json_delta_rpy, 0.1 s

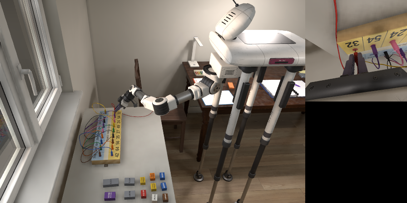R 864 -196 832, 64 -2 -77, 2 100 -1, 11. Base. Camera 735 1275 1907, -8 -82 -56, -100 8 2

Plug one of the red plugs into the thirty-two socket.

{"arm": {"position": {"x": -0.3, "y": -0.2, "z": -2.3}, "grip": 0.00}}
